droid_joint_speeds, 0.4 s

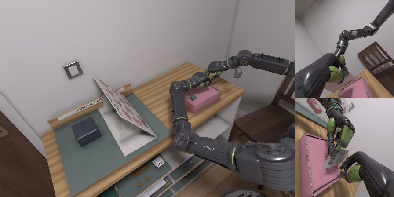R joints 78 22 -70 76 64 -50 -6, 650 -8 134, 35 4 -94, 54 81 23, 4, tips 15 38 124, 23 57 126, 6 57 126, -10 40 66, -21 39 60. L joints 56 25 -39 64 124 -65 -73, 586 43 152, 11 -73 -67, -9 67 -74, 0, tips 16 -45 122, 17 -54 124, 7 -45 63, -10 -43 56, -22 -42 51. Torso joints 385. Base. Camera -82 569 785, 74 -17 -66, -33 -94 -12

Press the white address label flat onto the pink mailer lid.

[0.00, 0.00, 0.00, 0.00, 0.00, 0.00, 0.00, 0.96, 0.000, 0.000, 0.000, 0.000, 0.000, 0.000, 0.000, 0.000, 0.000, 0.000, 0.000, 0.000, 0.000, 0.000, 0.000, -0.29, -0.06, 0.20, 0.01, 0.12, 0.04, -0.35, 1.00, 0.000, 0.000, 0.000, 0.000, 0.000, 0.000, 0.000, 0.000, 0.000, 0.000, 0.000, 0.000, 0.000, 0.000, 0.000, 0.000, 0.000, 0.000, 0.000]
